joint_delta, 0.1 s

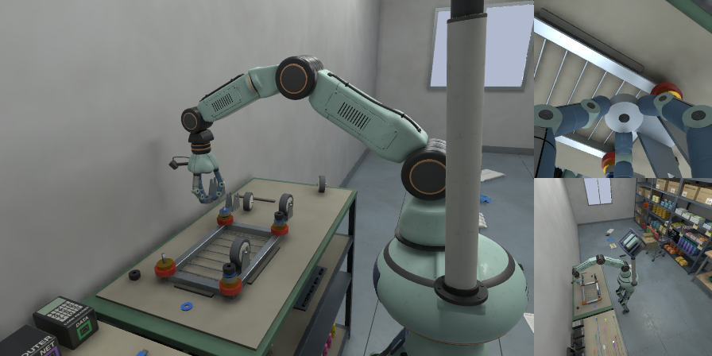R joints 3 45 65 0 64 89, 624 -31 167, 0 0 -100, -4 -100 0, 30, tips 0 -22 146, 20 12 146, -20 12 146. Torso joints 301. Base. Camera 11 861 607, 38 -86 -34, -92 -39 -4

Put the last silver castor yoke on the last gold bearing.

R500499500499500500485t500515494i477488486m524489487 B501534501
